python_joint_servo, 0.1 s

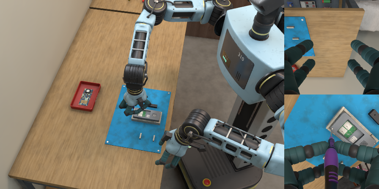R joints 99 16 -105 82 -79 79 52, 501 -30 86, 0 0 -100, -98 -19 0, 3, tips 19 -10 107, 19 9 108, -19 5 109, -19 -5 109. L joints 123 67 -116 119 96 -70 -69, 479 233 177, 31 -17 -94, 49 87 0, 58, tips 19 37 131, 19 -36 131, -19 -37 131, -19 36 131. Torso joints 658. Base. Camera 707 680 1135, -19 -59 -79, -95 31 0
right.servo_j([1.730, 0.286, -1.829, 1.427, -1.386, 1.379, 0.915])
right.gripper.move(0.003)
right.move_thumb(0.019, -0.010, 0.107)
right.move_index(0.019, 0.009, 0.108)
right.move_middle(-0.019, 0.005, 0.109)
right.move_ring(-0.019, -0.005, 0.109)
left.servo_j([2.152, 1.170, -2.018, 2.069, 1.679, -1.215, -1.211])
left.gripper.move(0.058)
left.move_thumb(0.019, 0.037, 0.131)
left.move_index(0.019, -0.036, 0.131)
left.move_middle(-0.019, -0.037, 0.131)
left.move_ring(-0.019, 0.036, 0.131)
torso.move(0.658)
base.move(0.000, 0.000, 0.000)

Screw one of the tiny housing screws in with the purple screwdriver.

right.servo_j([1.727, 0.324, -1.815, 1.492, -1.403, 1.389, 0.274])
right.gripper.move(0.000)
right.move_thumb(0.018, 0.000, 0.100)
right.move_index(0.024, -0.006, 0.094)
right.move_middle(-0.019, -0.013, 0.092)
right.move_ring(-0.019, 0.013, 0.092)
left.move_thumb(0.019, 0.037, 0.132)
left.move_index(0.019, -0.037, 0.131)
left.move_ring(-0.019, 0.037, 0.131)
